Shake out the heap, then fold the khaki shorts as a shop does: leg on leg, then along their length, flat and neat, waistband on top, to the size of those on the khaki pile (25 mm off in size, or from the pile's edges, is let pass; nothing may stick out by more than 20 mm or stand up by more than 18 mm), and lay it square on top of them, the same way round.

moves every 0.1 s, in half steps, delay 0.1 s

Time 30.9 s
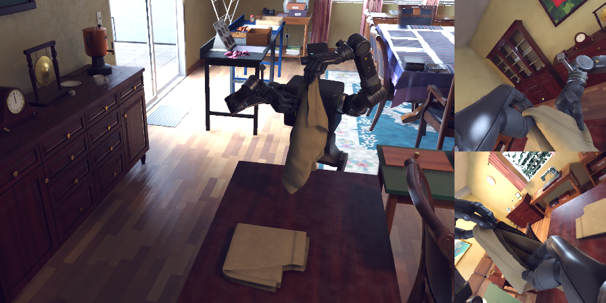C526 R579646671599515499496520402000t515536625i521550625m505550626r487547622l472549609e517679760 L587619658458591492589542518000t516454621i520440625m504442624r487446622l472444609e663646697

hold
hold
hold
hold
hold
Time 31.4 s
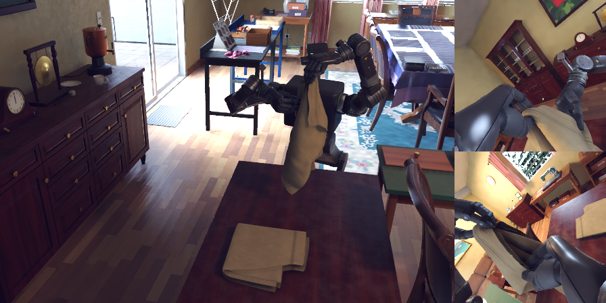C526 R579646671599515499496520402000t515536625i521550625m505550626r487547622l472549609e517679760 L587619658458591492589542518000t516454621i520440625m504442624r487446622l472444609e663646697

hold
hold
hold
hold
hold
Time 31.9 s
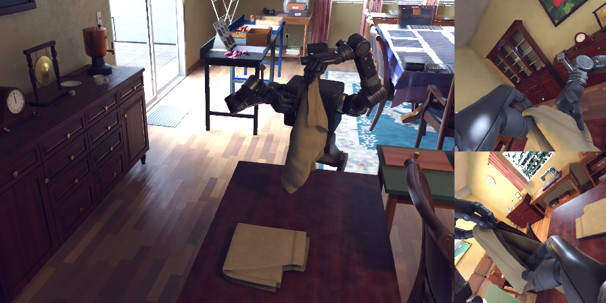C526 R579646671599515499496520402000t515536625i521550625m505550626r487547622l472549609e517679760 L587619658458591492589542518000t516454621i520440625m504442624r487446622l472444609e663646697

hold
hold
hold
hold
hold
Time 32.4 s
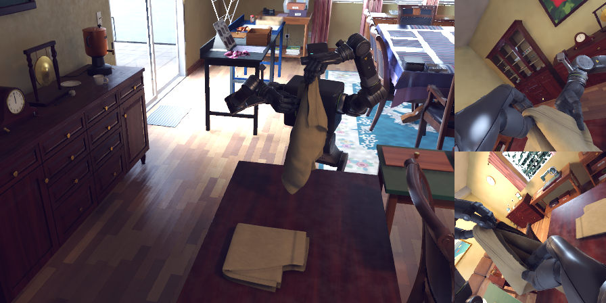C526 R579646671599515499496520402000t515536625i521550625m505550626r487547622l472549609e517679760 L587619658458591492589542518000t516454621i520440625m504442624r487446622l472444609e663646697

hold
hold
hold
hold
hold
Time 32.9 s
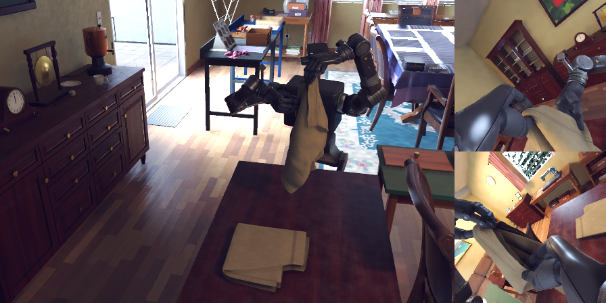C526 R579646671599515499496520402000t515536625i521550625m505550626r487547622l472549609e517679760 L587619658458591492589542518000t516454621i520440625m504442624r487446622l472444609e663646697

hold
hold
hold
hold
hold
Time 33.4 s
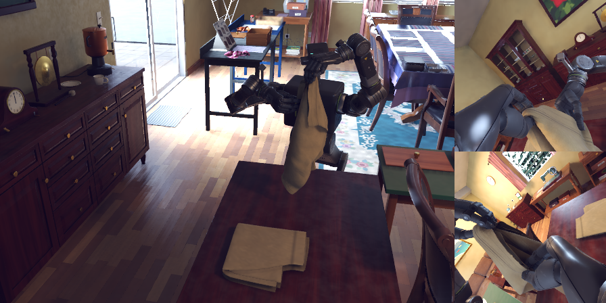C526 R579646671599515499496520402000t515536625i521550625m505550626r487547622l472549609e517679760 L587619658458591492589542518000t516454621i520440625m504442624r487446622l472444609e663646697

hold
hold
hold
hold
hold
hold
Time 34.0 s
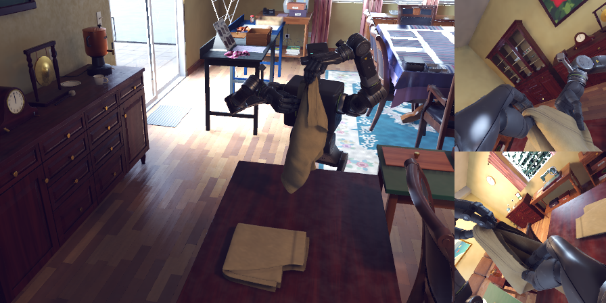C526 R579646671599515499496520402000t515536625i521550625m505550626r487547622l472549609e517679760 L587619658458591492589542518000t516454621i520440625m504442624r487446622l472444609e663646697

hold
hold
hold
hold
R495490506497500505500
R491482509497502512500 L503498504
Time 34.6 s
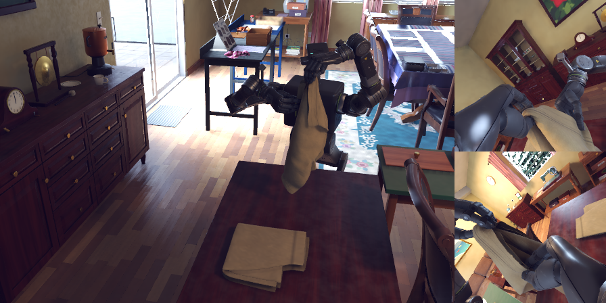C526 R579646671599516499496520402000t515536625i521550625m505550626r487547622l472549609e517679760 L586620658458591492589542518000t516454621i520440625m504442624r487446622l472444609e663646697

R485472513496502518500 L505498503
R481470513495502524500 L506498501
R478464514493502528500 L506496501
R478462514492502530500t504537482 L504498500
R480460515492502530500 L505498503
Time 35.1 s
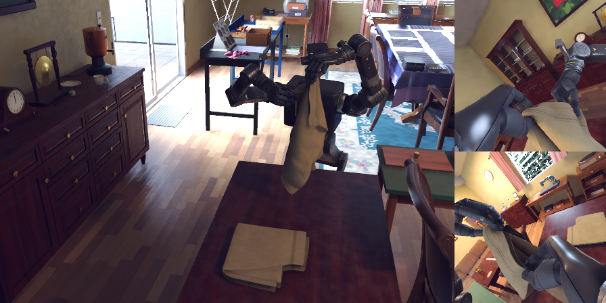C526 R574640673593535496491513401000t515536625i521550625m505550626r487547622l472549609e517667762 L588620657458591492589542518000t516454621i520440625m504442624r487446622l472444609e664647696

R481460513492502530500 L505500503
R483462512493502528500 L505498503e505496503
R486464511492502530500 L504498500498502499500
R488464512492502530500 L504498500
R490462511492502530500 L504498502
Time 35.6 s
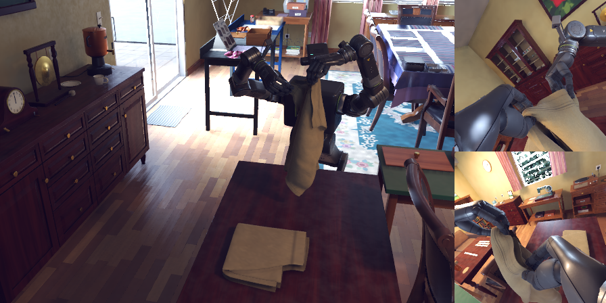C526 R569631675581558491487504401000t515536625i521550625m505550626r487547622l472549609e522655763 L589620656459591492589542517000t516454621i520440625m504442624r487446622l472444609e665646697

R493464510492502530500
R497466507492504530500 L504498502
R499466506492504530500 L504500502
R500466504493506528500 L504500502
R503468504495508529500 L503500504
